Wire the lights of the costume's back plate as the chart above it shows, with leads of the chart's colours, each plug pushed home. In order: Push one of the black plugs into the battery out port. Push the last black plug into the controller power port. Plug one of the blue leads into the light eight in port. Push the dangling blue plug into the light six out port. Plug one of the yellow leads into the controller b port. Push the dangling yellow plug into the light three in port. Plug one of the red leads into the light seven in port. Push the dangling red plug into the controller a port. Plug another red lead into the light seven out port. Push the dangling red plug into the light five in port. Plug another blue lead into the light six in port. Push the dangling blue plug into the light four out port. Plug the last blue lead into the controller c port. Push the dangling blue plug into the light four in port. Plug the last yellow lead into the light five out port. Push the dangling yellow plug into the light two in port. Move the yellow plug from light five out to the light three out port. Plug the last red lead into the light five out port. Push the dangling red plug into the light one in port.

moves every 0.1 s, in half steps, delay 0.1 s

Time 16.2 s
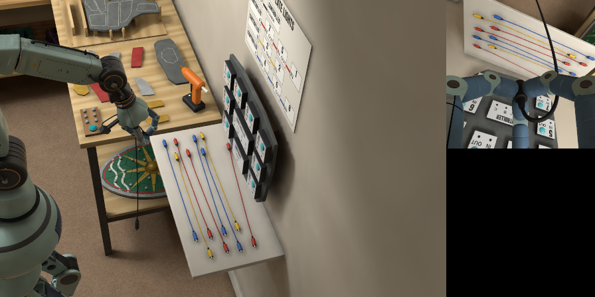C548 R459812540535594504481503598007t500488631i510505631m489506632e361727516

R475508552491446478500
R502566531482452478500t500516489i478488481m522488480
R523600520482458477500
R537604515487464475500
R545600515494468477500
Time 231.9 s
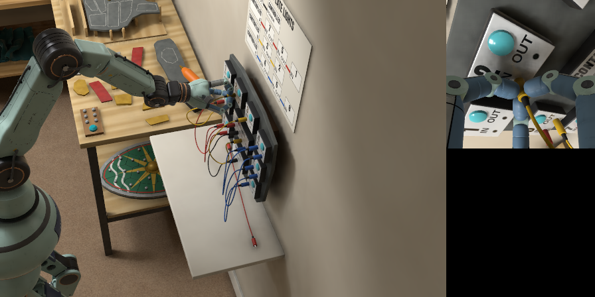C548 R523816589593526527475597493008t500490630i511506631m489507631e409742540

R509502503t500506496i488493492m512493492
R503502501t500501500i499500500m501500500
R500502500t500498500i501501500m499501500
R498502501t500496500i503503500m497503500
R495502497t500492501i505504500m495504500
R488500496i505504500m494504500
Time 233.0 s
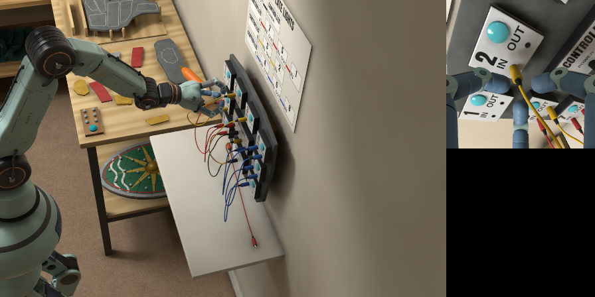C548 R514816586593526527475597493027t500478632i519511632m481511632e404739538

R403504473493496492500
R396510479492494488500
R399520493491490484500
R425544521489488487500
R450570546487486492500
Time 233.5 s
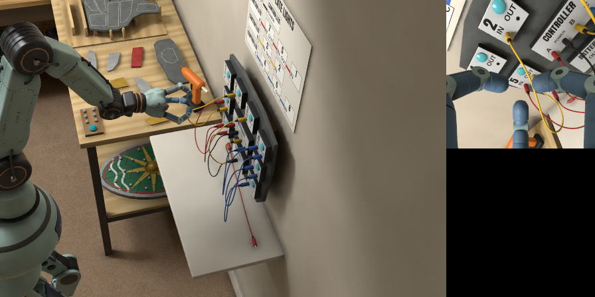C548 R488818581593520530484598486028t500478632i519511633m481511633e392733533

R469586561487484494500
R484588560491486490500
R506584557493490485500
R531574555497494478500
R564544542505500469500
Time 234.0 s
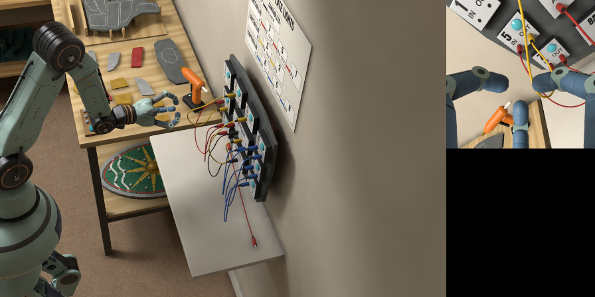C548 R481839596591514539496597475028t500478632i519511633m481511633e409747553

R591518527509506463500
R604508504510510467500
R601504488511512475500
R590500491506508485500
R575500503
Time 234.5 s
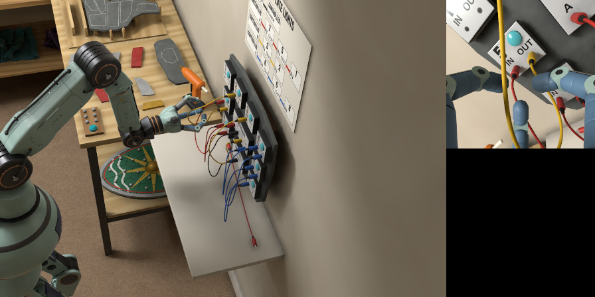C548 R504845601593486534522596480028t500478632i519511633m481511633e428771563

R558498508
R541498510t500506501i495497500m504497500
R523498505
R509498501t500505500m504497500
Rt500504500i495497500m505498500
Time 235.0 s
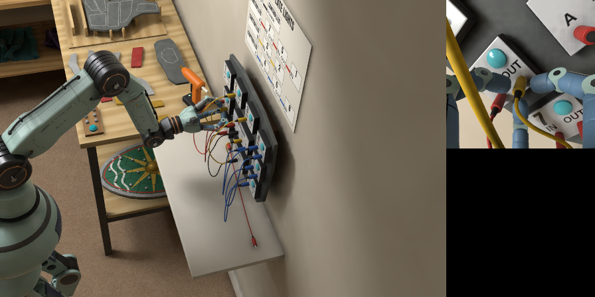C548 R518845603593484533524595480021t500482633i516509633m483509633e433776562

Rt500504500i495497500m505498500
Rm505498500
Rt500499500i495497500m505497500
Ri499500500m504497500
Rt500501499i498499499m501499499
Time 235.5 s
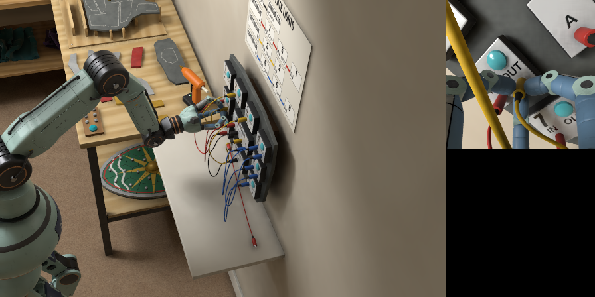C548 R518845603593484533523595480010t500485633i511506633m489507633e433776562

Rt500509495i490494492m509495492
Rt500514491i483491485m515491486
Rt500514491i483490485m516491486
hold
hold
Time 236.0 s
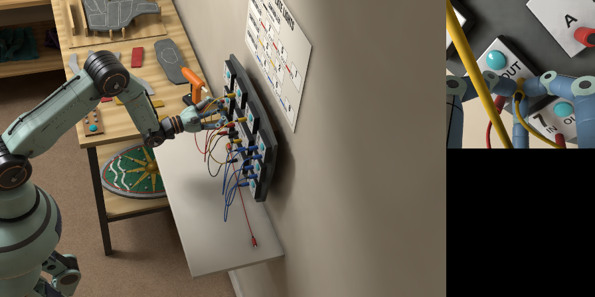C548 R518845603593484533523595480008t500487632i510506633m490506632e433776562

R493500498
R486500496
R477500493t500513491i482489484m517489485
R465500490t500515489i480488481m519488482
R456498487t500517487i478486478m521487479
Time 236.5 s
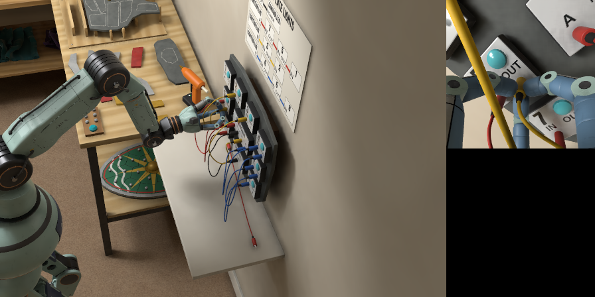C548 R517845603593484533523595480007t500488632i510506633m490506633e432775562

R454496488i477486477m522487478
R444500485499498503500
R428500480494496506500t500515489i479487480m520488481
R409498473488492515500t500517487i477486477m522487478
R405496468483486518500
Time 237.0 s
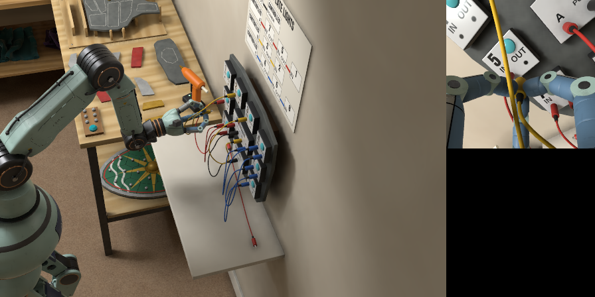C548 R502845598593487534521595479007t500488632i509506633m491506633e428769562

R432484453484488516500
R468472435487492511500
R508460424491500505500
R536450419495506497500
R543444414496510493500t500516488i478487479m521488480
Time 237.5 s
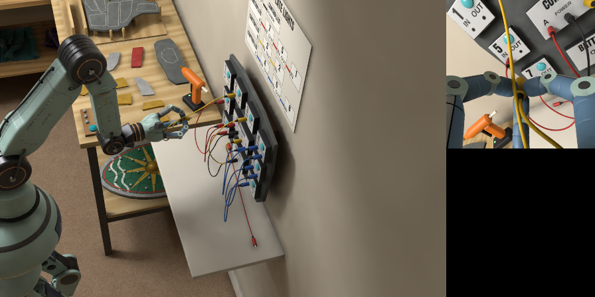C548 R488840584591503542512594468007t500488632i510506633m491506633e420753549

R540446411496510493500t500512492i482489485m517490486
R536446410496510493500
R534446411495512491500
R534444411493512492500
R538450418493510492500
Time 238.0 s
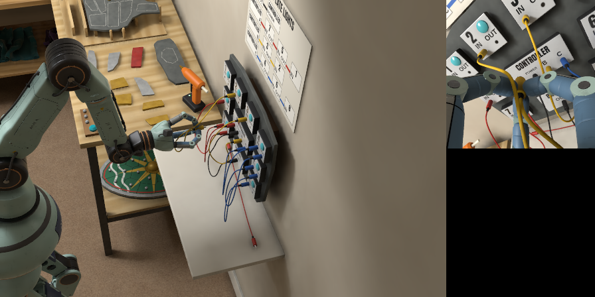C548 R499825559594498533515591462007t500488632i510506633m491506633e415744532

R558462447491502490500
R580478480491494490500
R584492506493492492500t500514490i481489483m518489484
R573498518497494492500t500515489i479488481m520488482
R557500519t500517488i478487478m522487479
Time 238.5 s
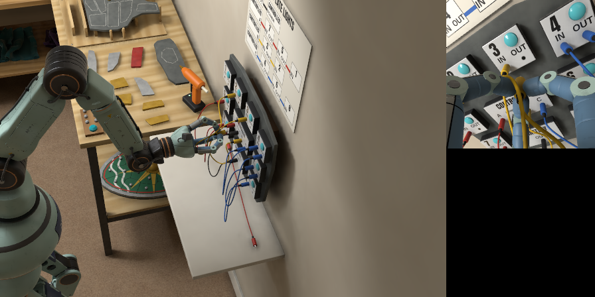C548 R516816548594493534523587456007t500488632i510506633m491506633e417744524

R540502514t500517487i477486477m522487478
R522502510t500516488i478487479m521487480
Rt500514490i480488482m519488483
Rt500513491i482489484m517490485
hold
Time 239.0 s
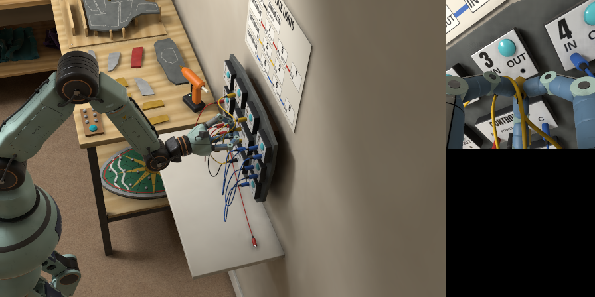C548 R526816552593491535525586456007t500488632i510506633m491506633e422748525

R501500502
R509498503496506508500
R517498507495510516500
R517496507496508512500i481489483m518489484
R515500506499504504500t500515489i479487480m520488481
R516500505i480488482m519488483
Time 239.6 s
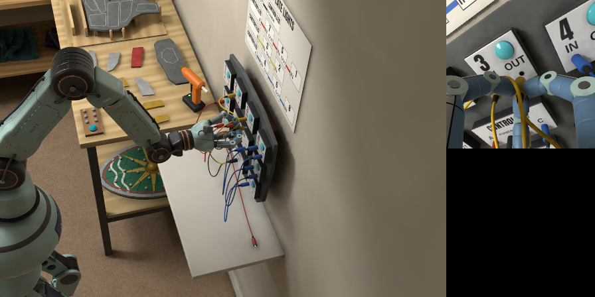C548 R528816553595499530516586452007t500488632i510506633m491506633e419746527

R516500505t500513491i482489484m517490485
R516500505
R519500506i481488483m518489484
R521500506t500515489i479487481m520488482
R521500508t500517488i477486478m522487479
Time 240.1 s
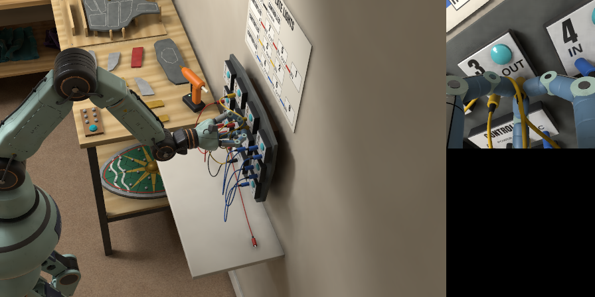C548 R532816554596499530516587453007t500488632i510506633m491506633e421748528

R521500506t500517487i477486477m522486478
hold
hold
R507498502t500515489i479487480m520488481
R503498501t500506495i489493490m510493491
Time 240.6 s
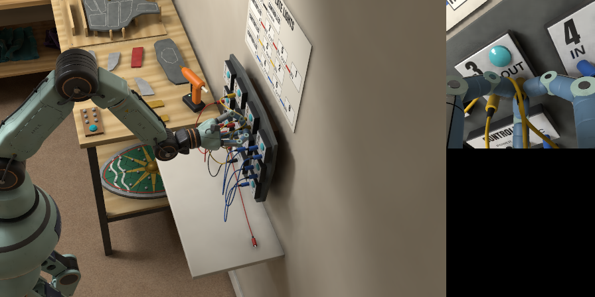C548 R533816554596499530516587453007t500488632i510506633m491506633e422748528

R500498500t500495499i503501497m497501498
R498498501t500492501i508504499m492504500
R493498498t500491502i509505500m491505501
R484500497i508504501m492504501
R475500494t500498501i503501501m497501501
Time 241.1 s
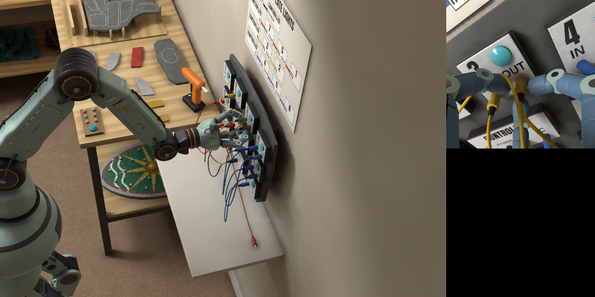C548 R532815554595499530516587453023t500480633i516510632m484510632e421748528

R465500488498500501500t500498500i502501501m498501500
R446500482497500503500
R430500479491500503500
R416500475470502506500
R409500473448502509500
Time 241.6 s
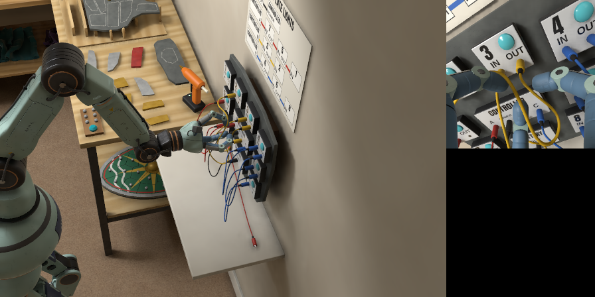C548 R518816549596503529514584447028t500477633i519511633m481511633e414742526

R418500476435500509500
R431502476429496507500
R443510474427494507500
R451520468428492511500
R462532460429490515500
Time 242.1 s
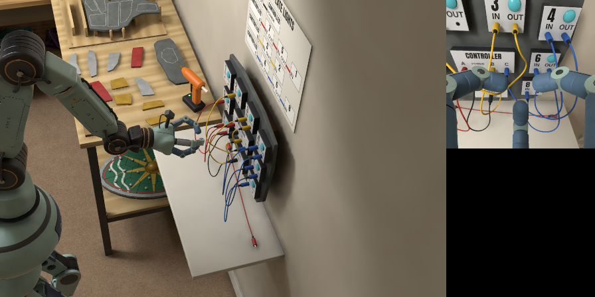C548 R498818542594525522512537408029t500477633i519511633m481511633e392732522

R472544452430490517500
R481552449431486521500
R486558450432484524500
R488562445433480526500
R489564447436476529500
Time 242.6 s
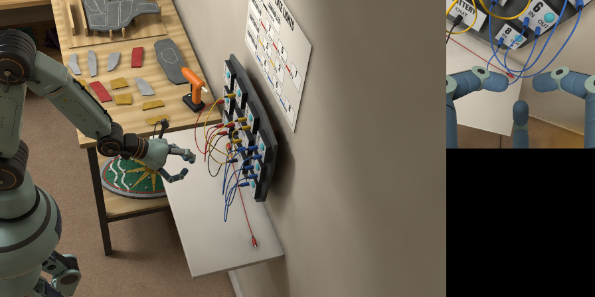C548 R492832528585551509524476406029t500477633i519511633m481511633e387730521

R489564447439472533500
R491566446442468534500
R495566447446462535500
R499566446451460537500
R503564444456456538500
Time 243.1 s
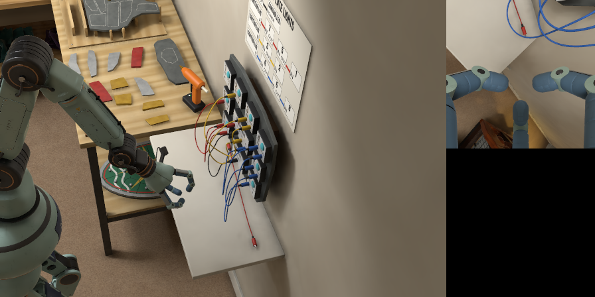C548 R489851513565576497560445442029t500477633i519511633m481511633e396733519

R505564444460454538500
R505564444464452537500
R507564445470450537500
R510564446477446539500
R512568452479442539500
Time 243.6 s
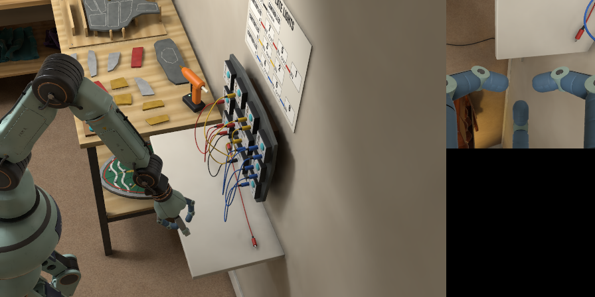C548 R490870499538592492592462495029t500477633i519511633m481511633e413742514

R515572457483440537500
R521574461488438535500
R527574474495434531500
R534572487501432527500
R546564500503430522500
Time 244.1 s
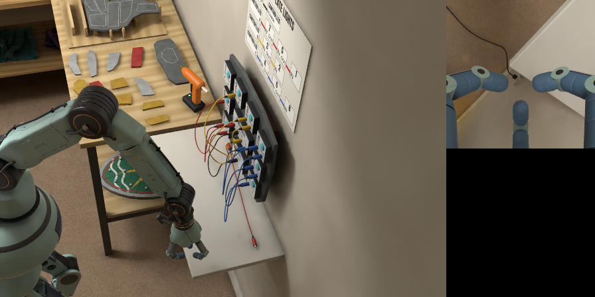C548 R495890489510599495585494553029t500477633i519511633m481511633e433759507

R559554512503428516500
R575542524503432509500
R589532528505440503500
R599524531503458495500
R601514532501478491500
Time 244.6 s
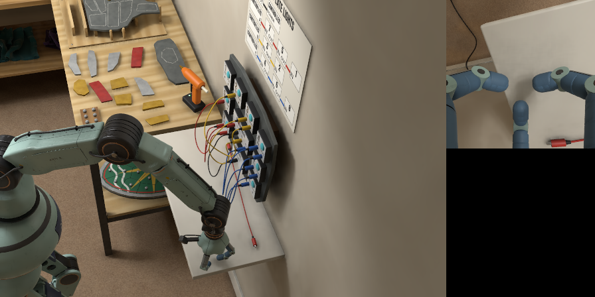C548 R514902494500600501539499592029t500477633i519511633m481511633e448781505

R590506529499492492500
R580504524
R561502520
R543500515
R523498507
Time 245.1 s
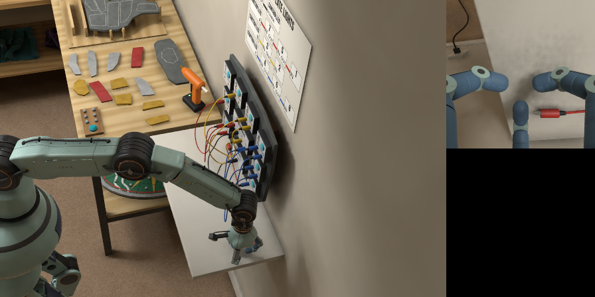C548 R535903501503600501533498594029t500477633i519511633m481511633e455801509

R509500501
hold
hold
R509500514
R520502529501500497500
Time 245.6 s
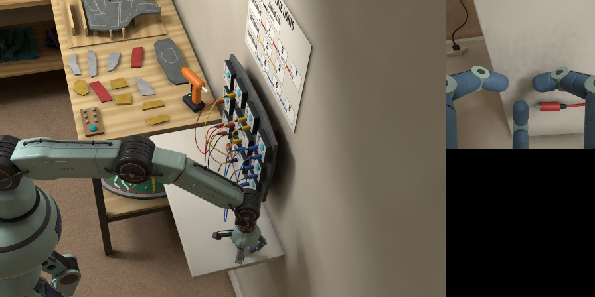C548 R537903502504600501534498594029t500477633i519511633m481511633e456805510

R526504540501498497500
R529504543503498495500
R526512540
R521518531501500497500
R512522517
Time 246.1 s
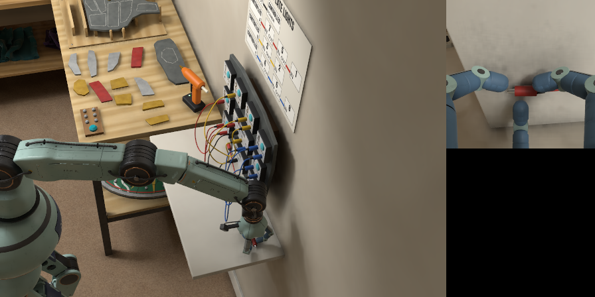C548 R544905512507600502533496594029t500477633i519511633m481511633e458814514

R506520504
R501514502
hold
hold
R500504500t500506500i496498500m504497500
hold
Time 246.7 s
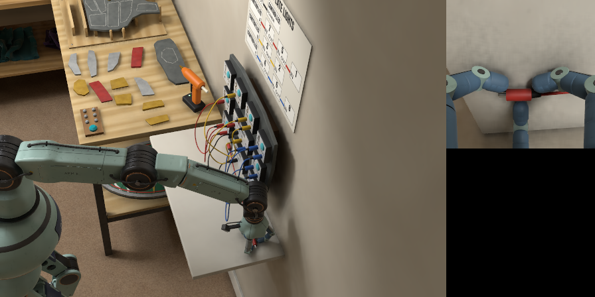C548 R545908514507600502533496594028t500477632i519511633m481511633e458820515

Ri496498500m504497500
Rt500503501i496498501m505498500
Rt500503501i496498501m505498500
Rt500498500i496498500m500500499
Rt500500499i498499498m503498497
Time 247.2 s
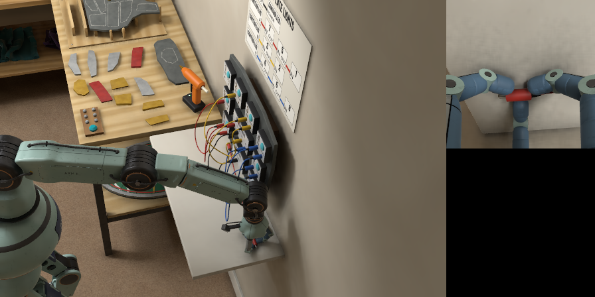C548 R545908514507600502533496594017t500484633i514508633m485509634e458820515

Rt500501498i496498497m505497496
hold
Rt500502499m506497497
hold
hold
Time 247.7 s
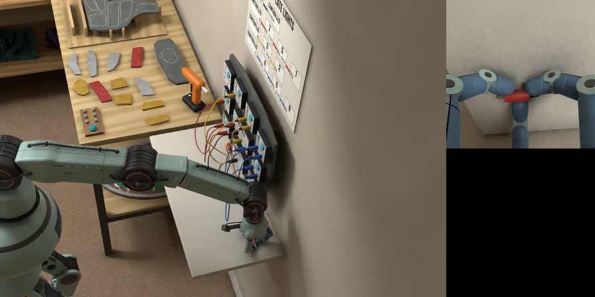C548 R545908514507600502533496594015t500484631i513507632m486508632e458820515

R486496482500498500500
R469492464
R450492449499496503500
R434496448499494504500
R421498452499494504500
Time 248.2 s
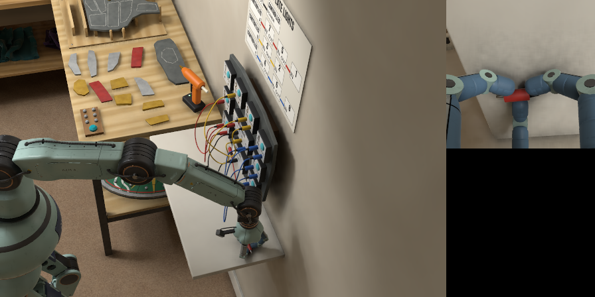C548 R539908507506600502531496595014t500484631i513506632m486507632e457808512

R412498464499496504500i496500498
R408500469497496505500
R408500476497494505500
R407500480
R408498484499496504500
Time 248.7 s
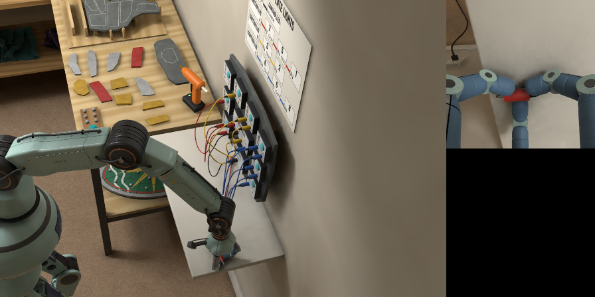C548 R516908497504600501526498597014t500484631i513507631m486507632e451787507

R422500492499496504500t500501500i497500499m504498498
R434502497499496504500m504499498
R451504499i497501499
R466506499497498503500i498501499m503499498
R483504499491500499500t500500499i499500500m501499500
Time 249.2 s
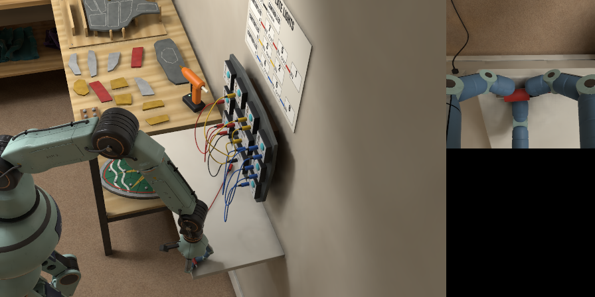C548 R496908494502600501523499597015t500484632i513507632m486508633e445776505

R496502501484500495500t500499500i501500500m499500500
R498500501474500492500t500497500i502501500m498501500
R498502501467500488500i502501500
R499502503462502487500
R499502504461502485500
